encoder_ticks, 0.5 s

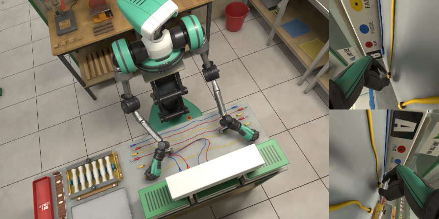R joints 32 13 -31 66 -39 -71 15, 598 -326 20, -1 -85 -53, 100 -2 0, 7, tips 15 31 124, 15 63 126, 7 43 75, -10 40 66, -22 39 59. L joints 26 12 -17 69 -45 -62 8, 593 383 21, 0 85 -53, -100 -1 -2, 7, tips 15 -31 124, 15 -62 125, 6 -44 75, -10 -41 66, -21 -39 60. Torso joints 335. Base. Camera 927 -148 1370, -46 4 -88, 33 94 -12
2415,2201,1693,2798,1605,1237,2223,7,15,31,124,15,63,126,7,43,75,-10,40,66,-22,39,59,2348,2189,1860,2833,1535,1343,2144,7,15,-31,124,15,-62,125,6,-44,75,-10,-41,66,-21,-39,60,335,0,0,2048

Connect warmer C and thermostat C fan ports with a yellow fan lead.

2419,2194,1688,2767,1596,1253,2244,7,15,32,124,16,61,125,7,43,75,-10,40,65,-22,40,59,2356,2191,1843,2799,1531,1354,2175,7,15,-33,124,15,-62,125,6,-44,74,-10,-41,66,-21,-39,60,335,0,0,2048
